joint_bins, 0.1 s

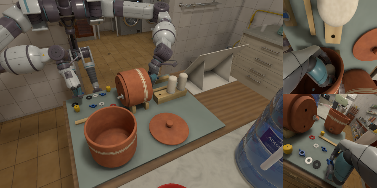R joints 88 47 -79 130 36 -84 82, 597 -63 58, -2 9 -100, 100 1 -2, 8, tips 24 37 132, 27 75 135, 9 56 79. L joints 112 64 -101 96 126 -46 140, 776 249 121, 49 -86 -17, 30 -2 95, 42, tips 22 -27 153, 30 -88 154, 6 -89 154. Torso joints 462. Base. Camera 1372 -52 656, -68 35 -64, 44 90 2

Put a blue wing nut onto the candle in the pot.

125 129 133 124 134 137 131 0 128 128 128 128 128 128 128 128 128 128 128 128 128 128 128 128 57 128 128 128 128 128 128 128 128 128 128 128 128 128
